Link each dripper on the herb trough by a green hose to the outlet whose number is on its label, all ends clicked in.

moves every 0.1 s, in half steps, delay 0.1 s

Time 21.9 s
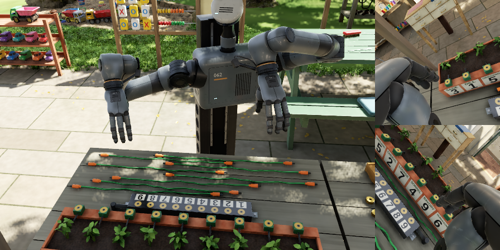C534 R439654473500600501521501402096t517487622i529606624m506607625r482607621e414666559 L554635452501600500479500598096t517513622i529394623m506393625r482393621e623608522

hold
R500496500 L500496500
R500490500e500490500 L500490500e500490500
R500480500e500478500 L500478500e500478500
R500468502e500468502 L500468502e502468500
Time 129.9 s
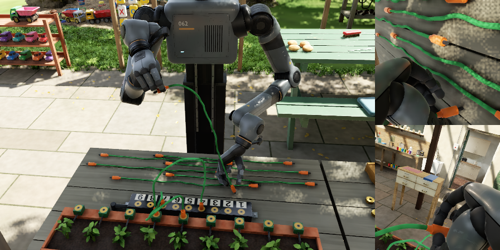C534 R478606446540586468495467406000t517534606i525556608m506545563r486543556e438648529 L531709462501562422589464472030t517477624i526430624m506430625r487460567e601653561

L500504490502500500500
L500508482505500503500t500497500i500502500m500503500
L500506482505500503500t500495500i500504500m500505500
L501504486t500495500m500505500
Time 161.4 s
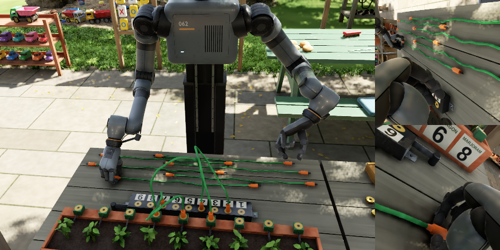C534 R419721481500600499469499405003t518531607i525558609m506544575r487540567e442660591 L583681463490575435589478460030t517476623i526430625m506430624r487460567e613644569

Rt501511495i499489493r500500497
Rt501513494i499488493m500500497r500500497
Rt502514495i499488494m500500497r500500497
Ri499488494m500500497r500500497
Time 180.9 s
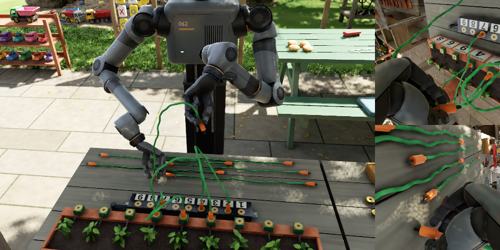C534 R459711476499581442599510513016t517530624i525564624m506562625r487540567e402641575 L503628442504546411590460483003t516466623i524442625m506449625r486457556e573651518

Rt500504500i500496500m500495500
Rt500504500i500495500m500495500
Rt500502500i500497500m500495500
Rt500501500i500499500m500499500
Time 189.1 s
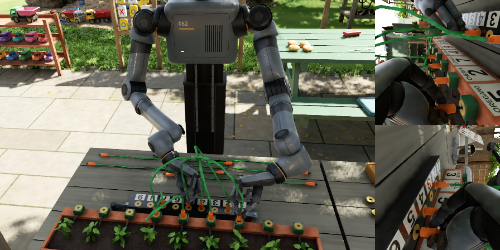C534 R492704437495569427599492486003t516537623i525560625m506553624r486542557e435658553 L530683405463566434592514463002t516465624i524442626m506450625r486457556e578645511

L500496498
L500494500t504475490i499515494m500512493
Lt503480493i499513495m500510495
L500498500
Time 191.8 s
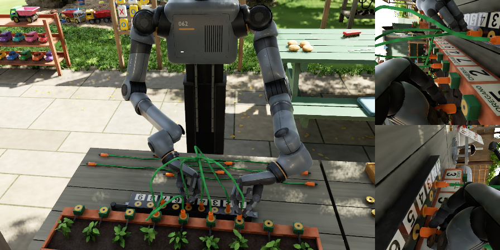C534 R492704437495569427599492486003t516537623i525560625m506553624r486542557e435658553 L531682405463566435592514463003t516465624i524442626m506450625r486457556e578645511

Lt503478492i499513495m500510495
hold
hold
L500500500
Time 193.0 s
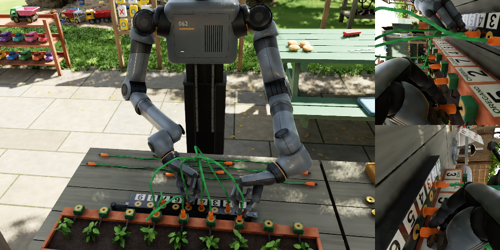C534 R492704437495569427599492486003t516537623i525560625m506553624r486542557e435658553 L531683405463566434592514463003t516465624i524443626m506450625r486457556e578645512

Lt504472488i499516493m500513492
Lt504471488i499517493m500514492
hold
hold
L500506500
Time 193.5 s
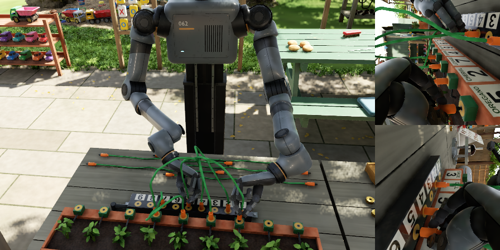C534 R492704437495569427599492486003t516537623i525560625m506553624r486542557e435658553 L531684405463566434592514463002t516465624i524443625m506450625r486457556e578645512

L500500500
L500496498
L500494498t504474490i499515494m500512493
Lt503478492i499513495m500510494
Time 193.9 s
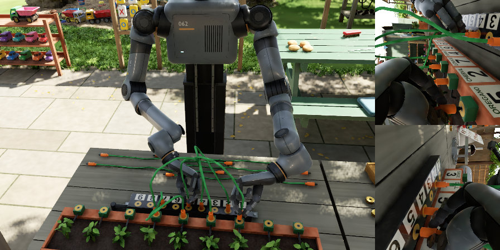C534 R492704437495569427599492486003t516537623i525560625m506553624r486542557e435658553 L531683405463566435592514463002t516465624i524443626m506450625r486457556e578645512

L500496500
hold
hold
hold
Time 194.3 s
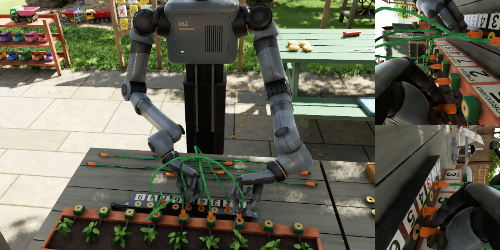C534 R492704437495569427599492486003t516537623i525560625m506553624r486542557e435658553 L531682405463566435592514463003t516465624i524442626m506450625r486457556e578645512

hold
L500502498
hold
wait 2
L499500498503500497500
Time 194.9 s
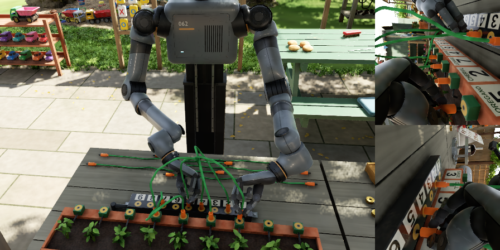C534 R492704437495569427599492486003t516537623i525560625m506553624r486542557e435658553 L531682405463566435592514463003t516465624i524442626m506450625r486457556e578645512

L499498498508500494500
L499496496508502492500
L497496495508502492500
hold
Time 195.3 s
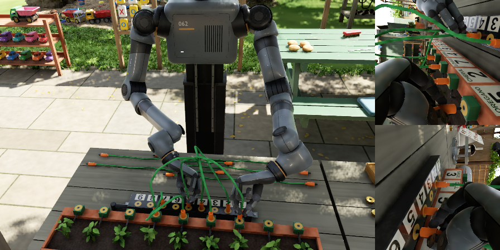C534 R492704437495569427599492486003t516537623i525560625m506553624r486542557e435658553 L531682405466571438592512463003t516465624i524442626m506450625r486457556e578644510

hold
hold
L499502498
L497502497
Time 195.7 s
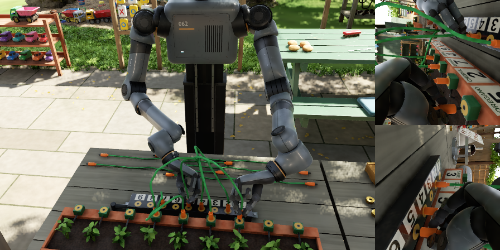C534 R492704437495569427599492486003t516537623i525560625m506553624r486542557e435658553 L531682405467572439592511463003t516465624i524442626m506450625r486457556e578643509

L497504497
L498508500
L500510500
L500510500
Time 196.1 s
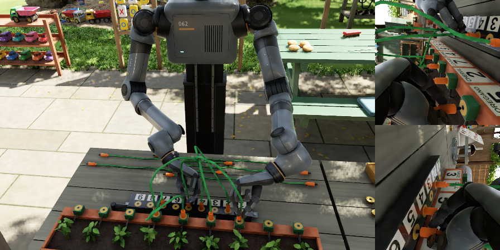C534 R492704437495569427599492486003t516537623i525560625m506553624r486542557e435658553 L530683404467572439592511463003t516465624i524442626m506450625r486457556e578642508

L500510500t503477492i499514495m500511494
L502514500t504474490i499515494m500512493
Lt504472489i499516494m500513493
L502514499502500499500t504471488i499517493m500514492
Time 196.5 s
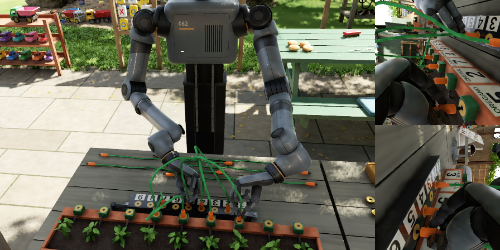C534 R492704437495569427599492486003t516537623i525560625m506553624r486542557e435658553 L530683404467572439592511463002t516465624i524443626m506450625r486457556e577642508

hold
hold
L502506500
L502500500
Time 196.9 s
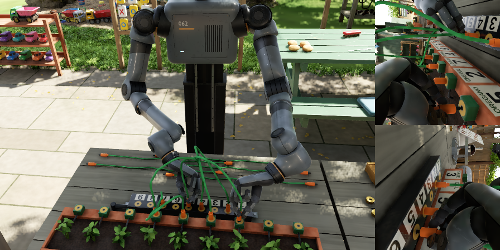C534 R492704437495569427599492486003t516537623i525560625m506552624r486542557e435658553 L530683404467572439592511463002t515465624i524443626m506451625r486457556e577642508

L502496499
L502494499t504474490i499516494m500512493
L504494501t503478492i499513495m500510494
L503496503
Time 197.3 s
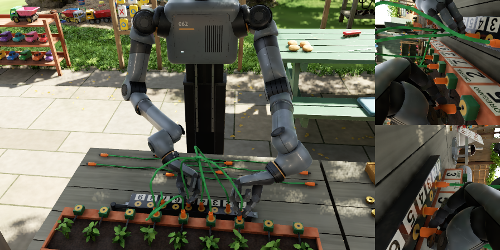C534 R492704437495569427599492486003t516537623i525560625m506553624r486542557e435658553 L530682404467573440592511463002t516465624i524442626m506450625r486457556e578642508

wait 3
L500500500
hold
L502502500
L500506498
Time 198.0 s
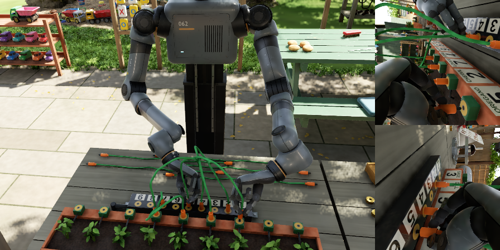C534 R492704437495569427599492486003t516537623i525560625m506553624r486542557e435658553 L531682405467573440592511463002t516465624i524442626m506450625r486457556e578643509

L500510498
L498510500
L500508500
L500508500
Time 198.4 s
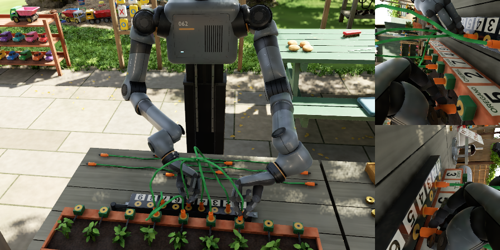C534 R492704437495569427599492486003t516537623i525560625m506553624r486542557e435658553 L531684405467572439592511463002t516465624i524442626m506450625r486457556e578643509

L500508500t503477492i499514495
Lt504474490i499515494m500512493
Lt504472489i499517494m500513493
Lt504471488i499517493m500513492
R498508500t505530486i499483493m500487493 L500508498t505466485i498520492m500516491
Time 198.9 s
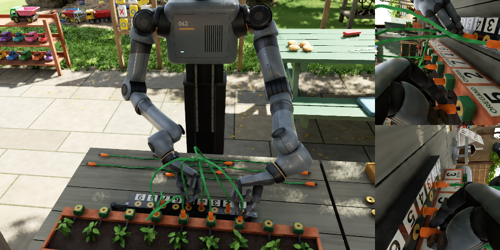C534 R492704437495569427599492486003t516537623i525560625m506553624r486542557e435658553 L531684405467572439592511463002t516465624i524443626m506450625r486457556e578643509

R497514497504500499500t507540477i498477490m500482489 L501514496504500499500t508456476i498526488m500521486r500500501
R495522495507500498500t507541476i498476489m500481488 L501522494507500498500t508455474i498526487m500522485
R491530494t507541476 L504530491t508455474i498527487
R489536495 L507538489t509455473
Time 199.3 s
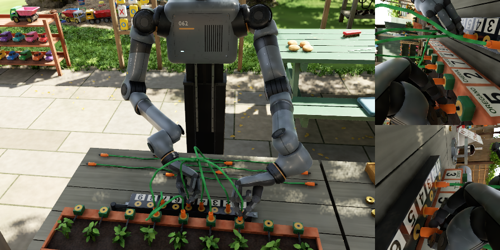C534 R492705437496570428599491486001t516538623i525560625m506552623r486542557e434658552 L531684405467573440592511463001t515464624i524443626m506451625r486457557e577642508

R487540495e500500498 L509540488
R483548492e501500496 L510548486
R482550491 L510550484503500497500
R482550491 L511550482
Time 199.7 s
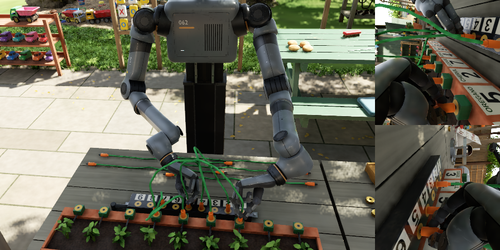C534 R491706437497569427599490487001t515539622i525560625m506552623r486542557e434657551 L532686404466573440592512463000t515463623i525441626m506451625r486457557e576640506

R489532493 L507538487
R495518497 L501524496
R500506498 L498512500
R504498499 L497502503
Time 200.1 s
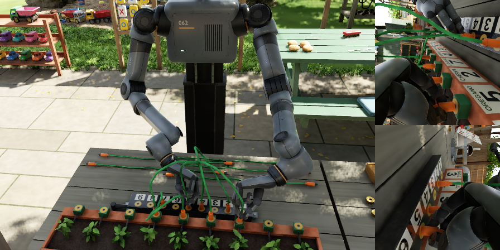C534 R491707437497570428599490487001t515539622i525561625m506553624r486542557e434658551 L532686404467573441592512462000t515462623i525440626m506452624r486457557e577640506

L497504503
R502502499 L496506499
hold
L499508498
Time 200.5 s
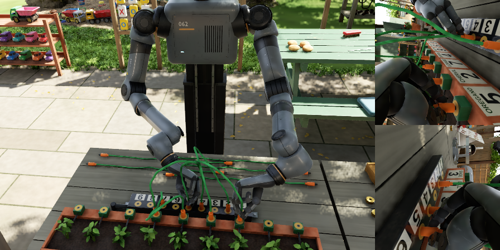C534 R492706437496571429599492486001t515539622i525561625m506552624r486542557e435658552 L531685405468574441592511463000t515462623i525440626m506456622r486457557e577642508

hold
hold
hold
Rt507536480i498477490m500483490
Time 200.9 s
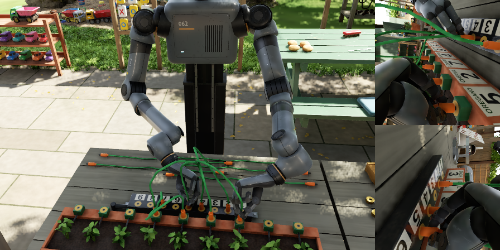C534 R492706437496571429599492486001t515539622i525560625m506552624r486542557e435658551 L531685405468574441592511463000t515462623i525440626m506456622r486457557e577642508

Rt504519492i499489496m500496496r500499504
Rt502496500i500502499m500510500r500499505
Rt501487501i501507500m500515501r500497507
Rt501486501i501508499m500516501r500499508
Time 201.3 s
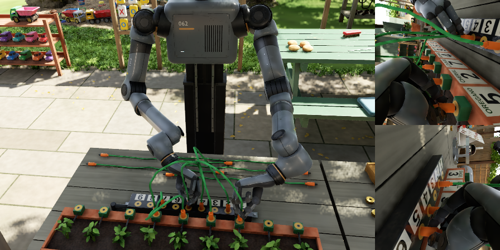C534 R492706437496571429599492486004t516538622i525562625m506555623r487541560e435658551 L531685405468574441592511463000t514462623i525440626m506456622r486457557e577642508

Rt500488501i501506500r500500508
R499502498t500496500i500502500m500503500
hold
Rt500502500m500499500
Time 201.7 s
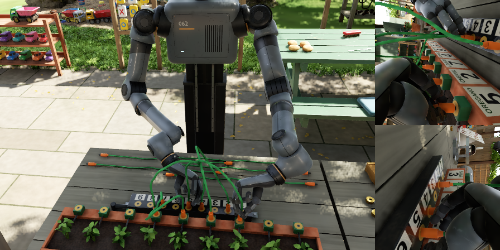C534 R492706437496571429599492486028t517524623i526569624m506569624r487540569e435658552 L531685405468574441592511463000t514462623i525440626m506456622r486457557e577642508

hold
hold
Rr500500499
hold
Rr500500498
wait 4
R499504496
hold
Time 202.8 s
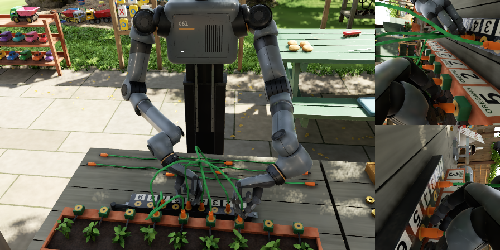C534 R492706437496571429599492486026t517526623i525568625m506568624r487540567e435658552 L531685405468574441592511463000t514462623i525440626m506456622r486457557e577642508

hold
Rr500499499
hold
hold
L499504498498500500500
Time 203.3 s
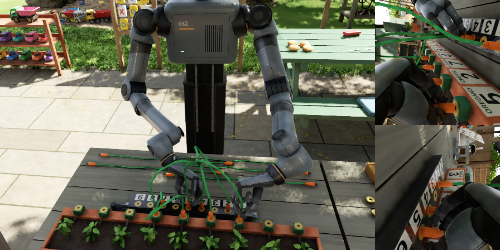C534 R492707437496571429599492486026t517526623i525568625m506568624r487540566e435658551 L531685405468574441592511463000t514462623i525440626m506456622r486457557e577642508

Rm500499501r500500501 L499502498494500499500t509459476m500516489r500500499
L500500498492500498500t506470485i498521491m500507494r500501502
Rr500501501 L500498500490500498500t503494497i500504497m500490501r500501505
L500498498488498497500t502511501i501492499m500481503r500503507
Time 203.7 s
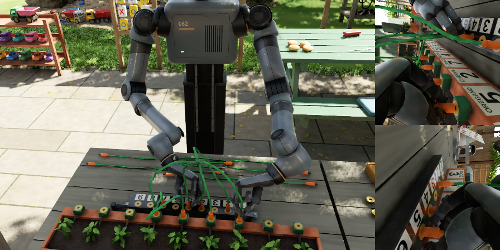C534 R492707437496571429599492486026t517526623i525568625m506568625r487540566e435658551 L531685405468573439592509462000t515462623i525440626m506456622r486457557e578643509

Rm500500499 L499498498490498498500t502515501i501492498m500480502r500502508
L500500502490500498500t501517501i501494498m500477502r500501507
L501500506490500498500t500507500m500484500r500500506
R502500499m500501500 L506496510492500498500t500501500i500499500m500495500r500500501
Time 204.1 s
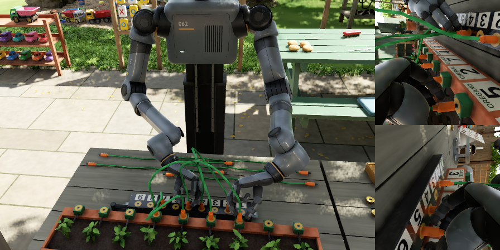C534 R491707436496571429599492486026t517526623i525568625m506567624r487540567e435658551 L531685405470569434593504462025t517474623i525432624m506434624r487460566e579645511

L505492512492500498500m500503500
L505492512r500500498
R500500500 L503492511496498499500m500503500
Li500501500
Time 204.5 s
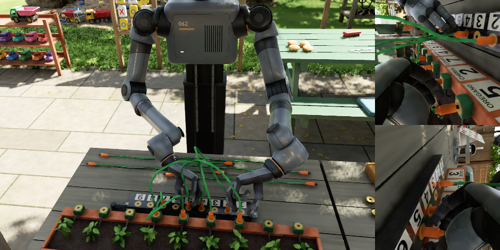C534 R492707436496571429599492486026t517526623i525568625m506568624r487540567e435658551 L532684407471566430593501462029t517475623i526431624m506430624r487460567e580647516

R500500500 L500500502500500500500
hold
hold
L496504493500500498500
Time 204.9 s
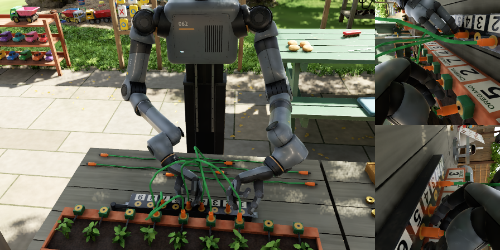C534 R492707436496571429599492486026t517526623i525568625m506568624r487540567e435658551 L532683408472565430593500463028t517475623i525432624m506431624r487460567e581648517

Rm500501501 L491510487501500496500
L491510487501500496500
L494510490
R500500500m500501500
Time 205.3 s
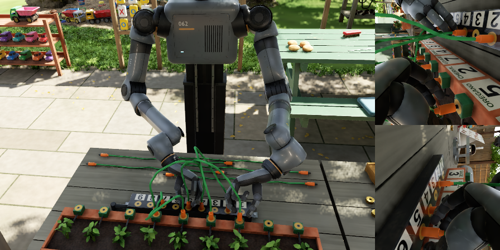C534 R492707436496571429599492486026t517526623i525568625m506568625r487540567e435658551 L531685406473566430593499463027t517475623i525432624m506431624r487460567e579647515

hold
hold
Lt500496500i500504500m500504500
L500500500
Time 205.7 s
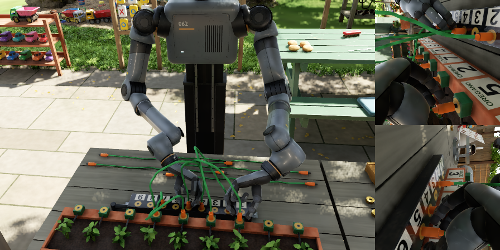C534 R492707436496571429599492486026t517526623i525568625m506568625r487540567e435658551 L531685405473566430593499463027t517475623i525432624m506431624r487460567e579647514

Lt500496500m500504500
Lt500496500i500504500m500504500
Rr500499500 Lt500496500m500504500
Rm500500499 Lt500496500i500504500m500504500
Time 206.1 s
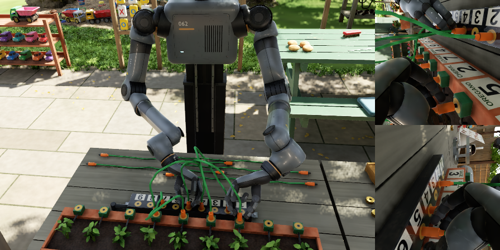C534 R492707436496571429599492486026t517526623i525568625m506568625r487540567e435658551 L531685405473566430593499463017t517470623i525437624m506437624r487460567e579647514

Lt500496500i500504500m500504500
Lt500496500i500504500m500504500
Lt500496500i500504500m500504500
Rm500501501r500501501 Lt500501500i500499500m500505500
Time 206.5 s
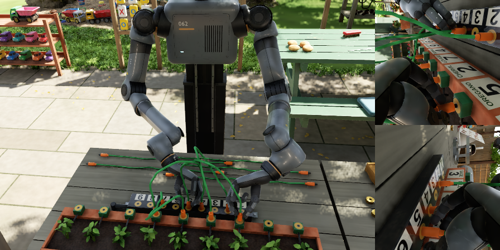C534 R492707436496571429599492486026t517526623i525568625m506568624r487539567e435658551 L531685405473566430593499463009t517466624i525441625m506441625r487460567e579647514

Lt500495498i500502499m500502499
Lt501484495i499507498m500505497r500500497
Lt502480493i499509497m500506496
Lt502483494m500507496r500500497
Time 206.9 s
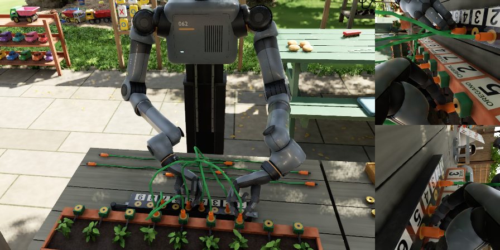C534 R492707436496571429599492486026t517526623i525568625m506568625r487540567e435658551 L531685405473566430593499463006t517464623i525442624m506442624r487460565e579647514

Lt502483494i499509497m500509496r500500497
Lt502482494r500500497
Lt502482493r500500497
Lt502481493i499510497m500509496r500500497
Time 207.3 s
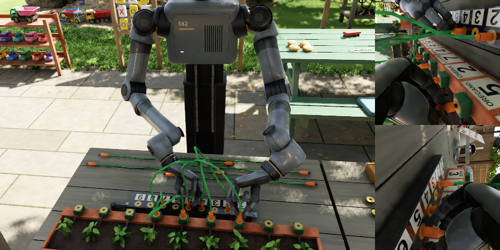C534 R492707436496571429599492486026t517526623i525568625m506568625r487540567e435658551 L531685405473566430593499463005t517463623i524442624m506442624r487460561e579647514

Rr500500499 Li499510496m500510495
Lt502480492i499511496r500499497
hold
Lt503479492m500511495
Li499511496r500499499
Rr500500501 Lt503478491
Lt503477491i499512496r500498499
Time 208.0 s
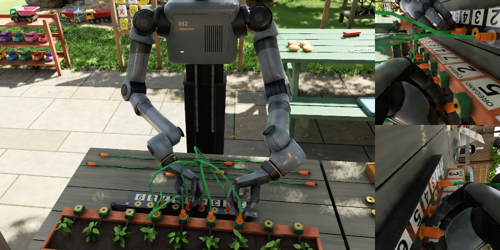C534 R492707436496571429599492486026t517526623i525568625m506568625r487540567e435658551 L531685405473566430593499463004t517463623i524442625m506442624r486458557e579647514

hold
Lt503476490i499513495m500512494
L500504498t505466483i498519492m500518491r500500501
L503512495499500504500t507459476i498523489m500521488
L504520493m500522488
L506530491t507459475m500522487
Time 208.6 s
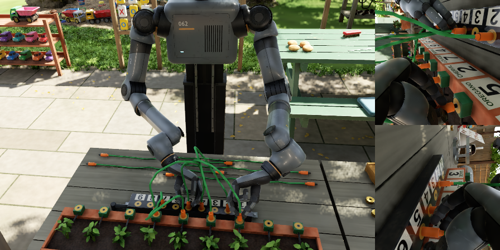C534 R492707437496571429599492486026t517526623i525568625m506568625r487540567e435658551 L531685405472566430593500463003t516463623i524443625m506443625r486457557e579646514

L507538489i498523489r500500499
L509546490
L511550488
L514552487
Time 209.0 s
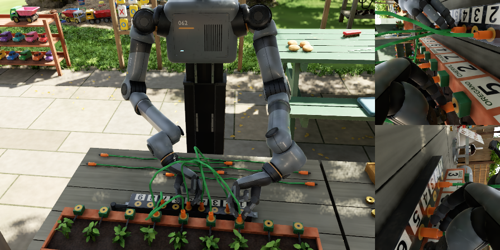C534 R491706437496570429599492486026t517526623i525568625m506569625r487540567e435658551 L531686405471564429593501462003t515462623i524443625m506442625r486457556e578646512

L511546488
L508532492
R503508488 L505518495
L504506499
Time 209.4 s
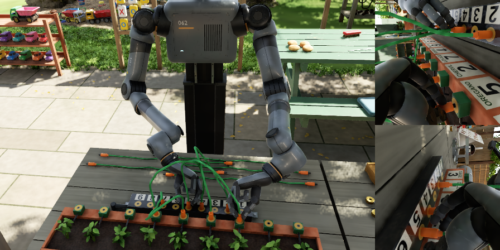C534 R491706437496570429599492486026t517526623i525568625m506569625r487540567e435658551 L531686405471564429593501462003t515461622i524443625m506442625r486457556e578646513

L504502501
L502506500
Rm500499500 L500508498
hold
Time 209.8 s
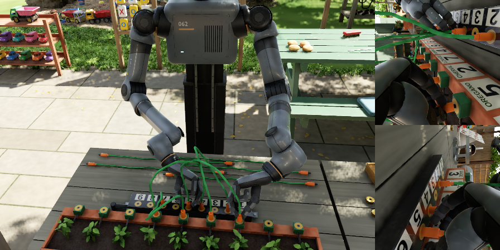C534 R492707436496571429599492486026t517526623i525568625m506569625r487540567e435658551 L531686405471565430593501463002t515461622i524443625m506442625r486457556e579647514

hold
L505510497
L507512496
L510522494
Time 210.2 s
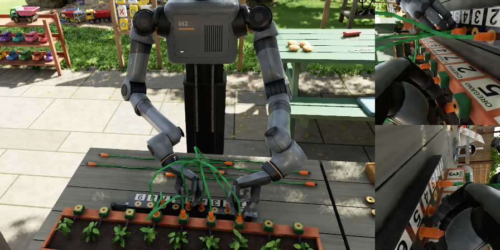C534 R492707437496571429599492486026t517526623i525568625m506568625r487540567e435658551 L531686405471565430593501463002t515461622i524443624m506442625r486457556e579647514

R500502498r500500499 L512532493
L515542491
L517550490
L517554488
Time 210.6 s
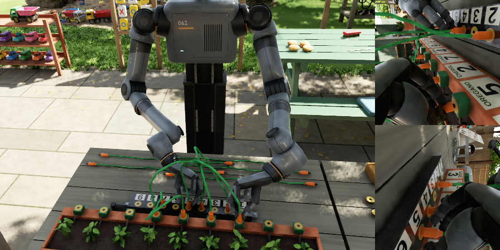C534 R491706437496570429599491486026t517526623i525568625m506568625r487540566e435658551 L531686405470564429593501462002t515461622i524443624m506441625r486457556e578646513

Rr500500501 L519552488
L513532489
L508518492
L503504495
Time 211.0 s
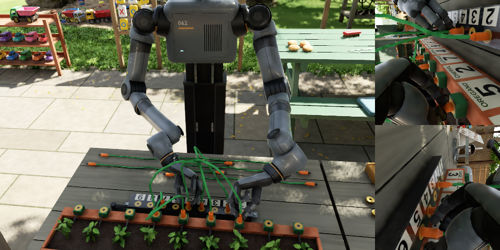C534 R491706437496570429599491486026t517526623i525568625m506568625r487540567e435658551 L531687405470564429592501462002t515461622i524443625m506442625r486457556e579646513

L499496498
L499496498
Rm500501500 L499500498
hold
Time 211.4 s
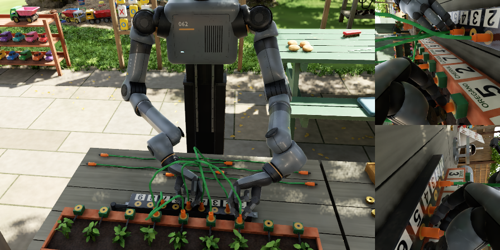C534 R492707436496571429599492486026t517526623i525568625m506567625r487540567e435658551 L531687405471566430593501463002t516461622i524443625m506442625r486457556e579647514

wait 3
Lt507464480i498520491m500521489r500500501
Lt504482492i499508496m500509494r500502504
Lt501505500i501494500m500495499r500504507
Lt500513501i501489500m500490499r500501507
